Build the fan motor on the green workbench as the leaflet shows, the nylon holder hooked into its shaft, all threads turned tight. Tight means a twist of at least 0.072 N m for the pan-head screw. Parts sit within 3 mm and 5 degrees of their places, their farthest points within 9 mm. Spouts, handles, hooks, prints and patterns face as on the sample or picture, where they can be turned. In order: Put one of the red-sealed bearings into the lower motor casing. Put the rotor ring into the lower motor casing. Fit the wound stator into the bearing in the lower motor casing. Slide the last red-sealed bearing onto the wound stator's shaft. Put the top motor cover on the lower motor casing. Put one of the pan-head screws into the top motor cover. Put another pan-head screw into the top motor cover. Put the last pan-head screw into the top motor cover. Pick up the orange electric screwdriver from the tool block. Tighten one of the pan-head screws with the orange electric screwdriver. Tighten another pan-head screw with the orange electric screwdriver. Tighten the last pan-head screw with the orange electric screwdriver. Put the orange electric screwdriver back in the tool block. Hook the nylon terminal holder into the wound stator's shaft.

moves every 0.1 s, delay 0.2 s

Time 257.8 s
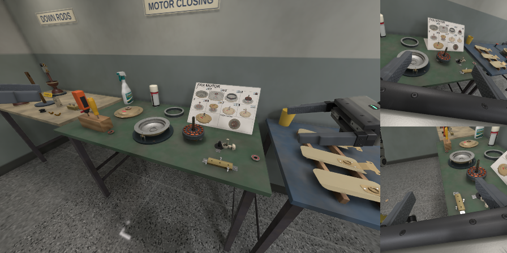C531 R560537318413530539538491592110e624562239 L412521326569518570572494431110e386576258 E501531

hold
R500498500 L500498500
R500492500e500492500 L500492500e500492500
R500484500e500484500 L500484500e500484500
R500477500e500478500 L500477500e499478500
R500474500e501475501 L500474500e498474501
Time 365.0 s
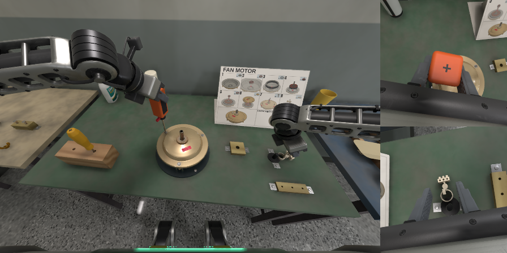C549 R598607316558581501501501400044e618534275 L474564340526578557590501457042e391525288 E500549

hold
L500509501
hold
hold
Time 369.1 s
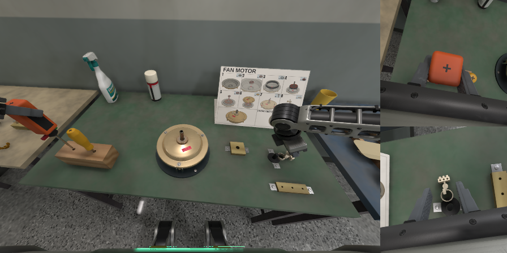C549 R598607316558581501501500400044e618534274 L387563320507578562599500489042e372533215 E500549

L501520499
L500524500
L500525500
L500523500
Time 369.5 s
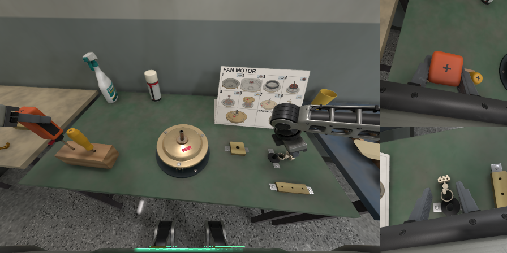C549 R598607316558581501501500400044e618534274 L387569320507578562599500489042e372532214 E500549

L500516500
L500508500e500502500
L500502500e500503499
Le500501499
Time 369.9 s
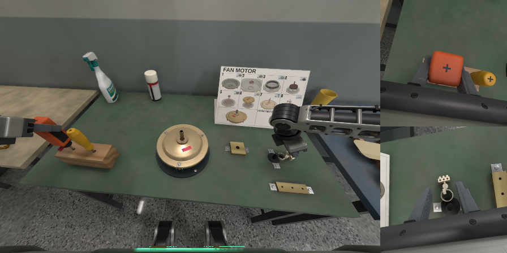C549 R598607316558581501501500400044e618534274 L387579320507578562599500489042e372531215 E500549

hold
hold
L500500500500500500514
hold
hold
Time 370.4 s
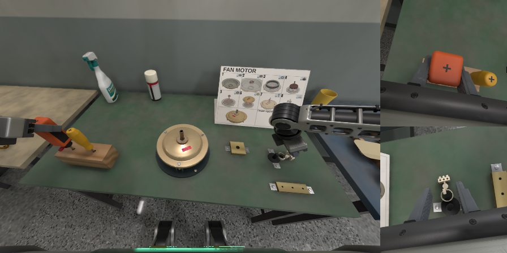C549 R598607316558581501501500400044e618534274 L387579320507578562599500489042e372531215 E500549

hold
hold
hold
R500504500 L500497497
R500510500 L499492493
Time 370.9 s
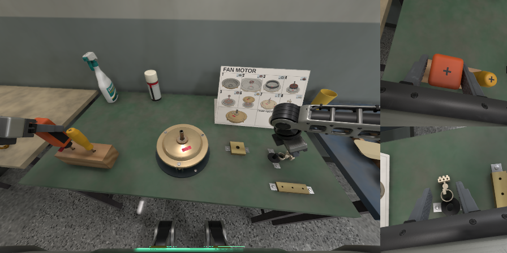C549 R598607316558581501501500400044e618534274 L387579320507578562599500489056e372531215 E500549

R499518501 L499485488
R499524501 L499479484
R500524500 L498477482e507505482
R500522500500500501500 L498476481e507505483
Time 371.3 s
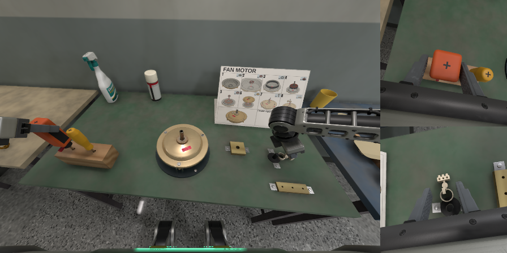C549 R597611316558581501501500400044e617536276 L387576317507578562599500489056e373532211 E500549

R500515500e496504505 L498476481e508505484
R500508500500500500483 L499478482
R499502501500500500500 L499483488
L499491492
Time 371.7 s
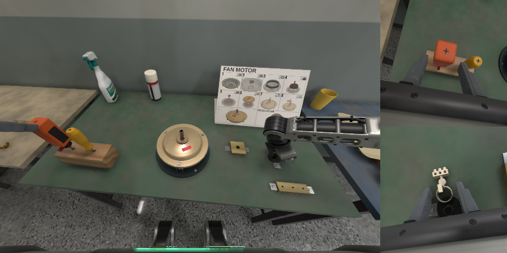C549 R598621316558582501501500400044e615539278 L386565308506578562599500489056e376533204 E500549

L500495497
R500502499500500500496
hold
hold
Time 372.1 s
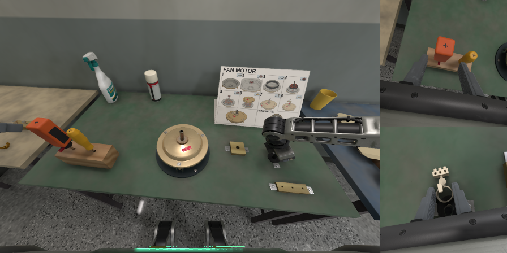C549 R597621317558581501501500400030e614539278 L385560305507578562599500489056e377534201 E500549

R500497499
R500492499
R501483500
R500478500500501500500
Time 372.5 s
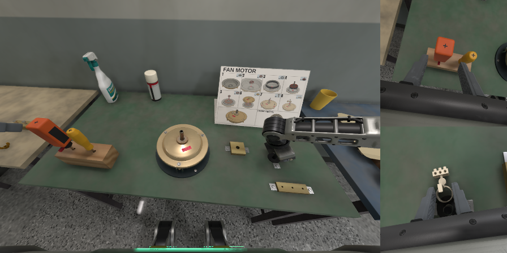C549 R597620316558581501501500400030e614539278 L385560305507578562599500489056e377534201 E500549

R496477500500503500500
R491479500500507500500
R483482500500512500500
R476485500499516500500
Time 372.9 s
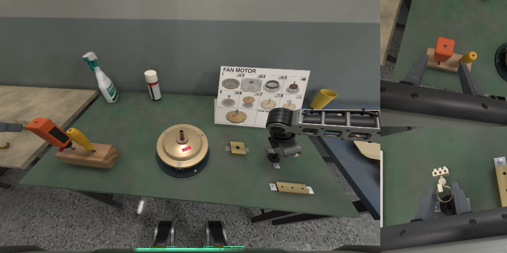C549 R597612316558582500499500400030e616536277 L385560305507578562599500489056e377534201 E500549

R473487500499519500500
R472488500500520500500e481496522
R472488500500519500500e479487523
R472488500500519500500e478484522
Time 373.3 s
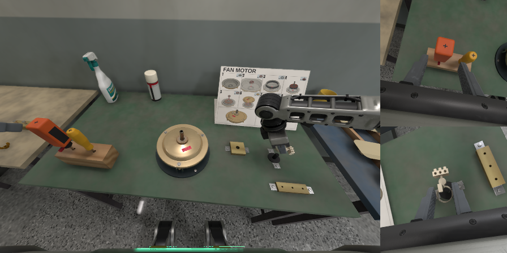C549 R587605316556582486476500403030e611536283 L385560305507578562599500489056e377534201 E500549

R471488500500519500500e479484520
R471489500500519500500e478483518 Le500498499
R471489501500519500500e479484515
R471489501500519500500e482492512
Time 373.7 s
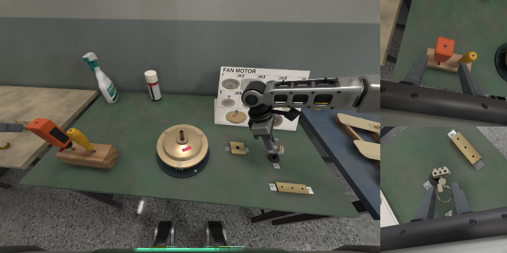C549 R573600316549581469446500416030e602530293 L385560305507578562599500489056e377534201 E500549

R470489500500519500500e484497510
R470490500499520500500e487503508
R470490501500520500500e488506507 Le500503500
R470491501500519500500
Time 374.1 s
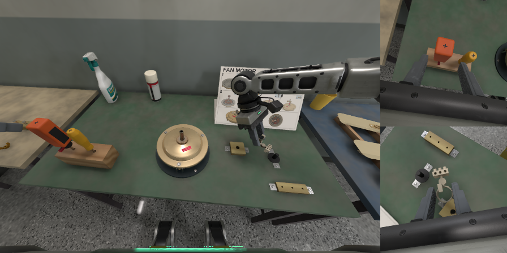C549 R560595317538581456424501435030e593526299 L385560305507578562599500489056e377534201 E500549

R469491501500519501500
R469491502500519501500
R469491502500519500500 L500500500
R469491502500519500500
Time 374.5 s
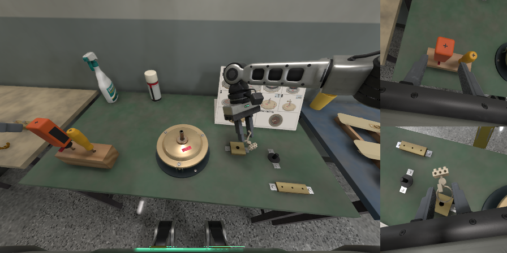C549 R547590317523581446408500460030e588527302 L385560305507578562599500489056e377534201 E500549

R469492502500519500500
R469493502500519500500e490499504
R468493502500519500500e490498504
R468493503500519501500e492499503
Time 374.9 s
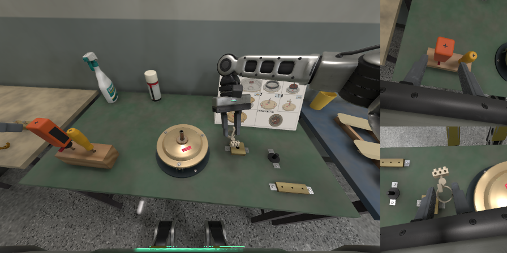C549 R533587318507581442401500488030e583528304 L385560305507578562599500489056e377534201 E500549

R468494503500520501500e494499502
R468495503500520500500e492499503
R468495504500519500500e493499502
R468496504500519501500e494500502
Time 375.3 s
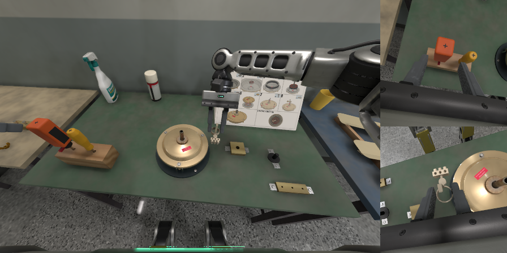C549 R519584319490581442402500518030e579527305 L385560305507578562599500489056e377534201 E500549

R467497504500519501500e492500503
R468499504500519500500
R468502504500520500500
R469504504500519500500
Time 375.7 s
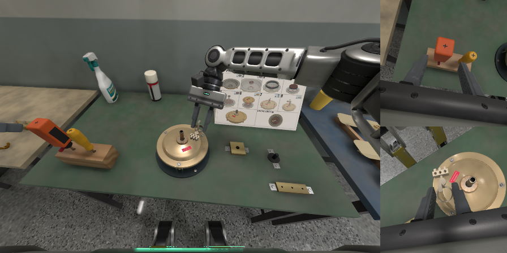C549 R505583321474581447411500545030e576527306 L385560305507578562599500489056e377535201 E500549

R474504504500516501500
R480504503500513501500
R488503502500508500500
R495502501
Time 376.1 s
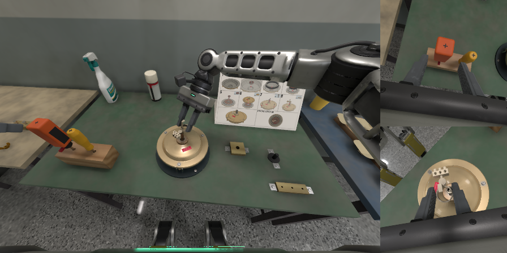C549 R492584323461581456426500567030e573528307 L385561305507578562599500489056e377534201 E500549

hold
R501501500
hold
hold
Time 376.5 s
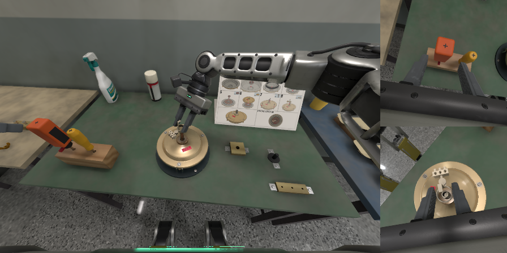C549 R490585323459581458429500570030e572529307 L385561305507578562599500489056e377534201 E500549

R500501499501500499500
R500503499
R500506499501501499500
R501510499501501499500e500500500
